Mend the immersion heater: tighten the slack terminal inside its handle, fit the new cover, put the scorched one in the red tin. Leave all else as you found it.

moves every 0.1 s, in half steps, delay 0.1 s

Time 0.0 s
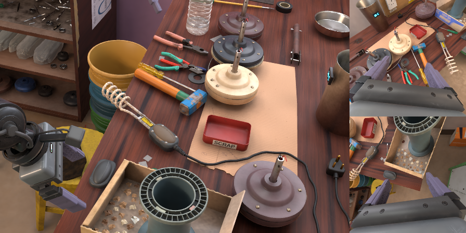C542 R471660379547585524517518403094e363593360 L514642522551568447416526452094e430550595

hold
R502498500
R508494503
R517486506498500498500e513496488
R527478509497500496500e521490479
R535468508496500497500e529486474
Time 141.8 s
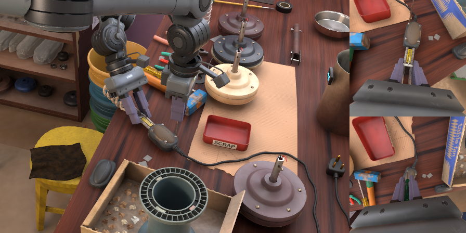C542 R518672442500600500461500408013e466578396 L497694459544576453426500432025e474607564

R500500500500606500500e500498500
R500500500500606500500e502502500
R502500500500606500500e500504500
R502500500500606500500e500498502
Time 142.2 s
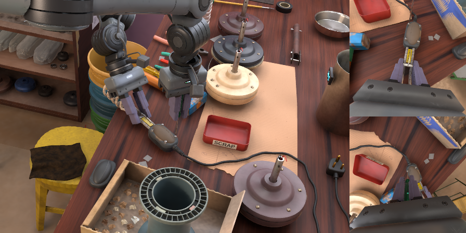C542 R518672442500600500403500475013e466578396 L497694459544576453426500432025e474607564

R502498500500606500500e500496502
R500500500500606500500e500500500
R500500500500606500500e500502500
R500500500500606500500e500502500
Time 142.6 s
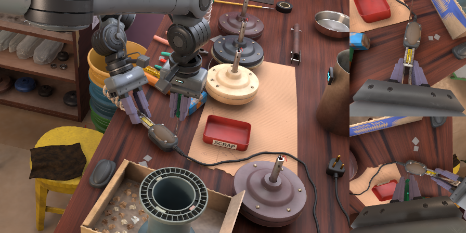C542 R518672442500600500415500553013e466578396 L497694459544576453426500432025e474607564

R500500500500606500500e500502500
R500502500500598500500e500496502
R500506500500560500500
R500510500500512500500
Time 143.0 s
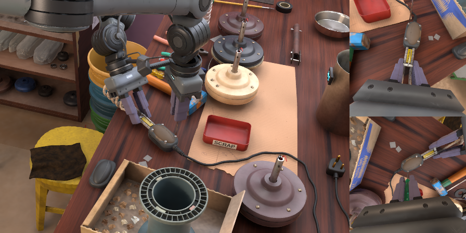C542 R518672442500600500474500597013e466578397 L497694459544576453426500432025e474607564

R500508500500458500500
R500506500500414500500
R500506500500396500500
R498506500500392500500
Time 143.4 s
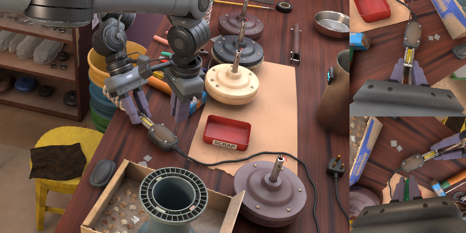C542 R518673442500600500447500585013e466576397 L497694459544576453426500432025e474607564

R498506500500392500500
R498506498500392500500
R498506498500390498500
R498506498500390498500e499494504
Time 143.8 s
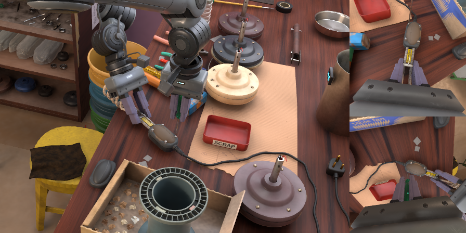C542 R518673442500600501401500510013e466570399 L497694459544576453426500432025e474607564

R498506498498390500500e501504504
R498506498498390500500e501504504
R498506498500392500500e500500502
R497506496500392500500e500500500
